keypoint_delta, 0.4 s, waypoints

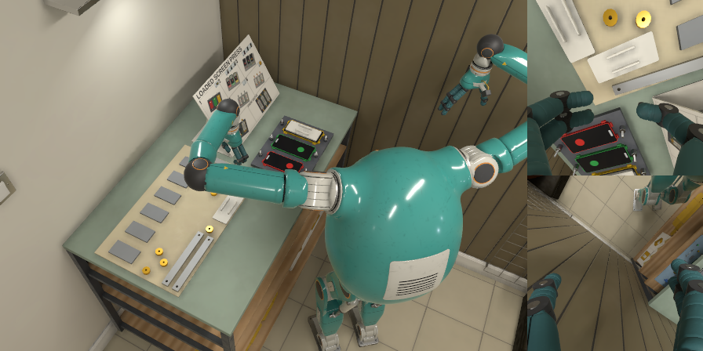R 665 1109 1167, 0 100 0, -97 0 -23, 126, tips 0 -75 146, 12 74 147, -12 74 147. L -105 1331 1130, 3 100 0, -60 2 80, 45, tips 0 32 130, 12 -30 130, -12 -30 131. Base. Camera 2262, 0 79 62, 100 0 0

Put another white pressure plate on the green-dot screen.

R501500500 L483586362478501480522500518t500500500i500499500m500500500 B500500500
